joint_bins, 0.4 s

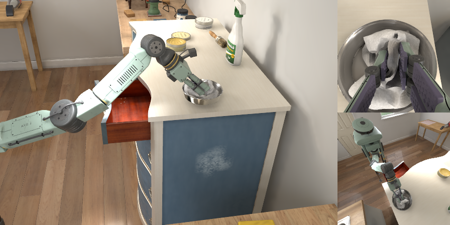R joints 18 107 -52 39 -125 82 17, 1024 -3 1166, 72 0 -69, -1 -100 0, 17. Torso joints 592. Camera 719 -1046 1780, 15 82 -56, 99 -16 2

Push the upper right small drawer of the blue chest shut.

128 128 128 128 128 128 128 90 128
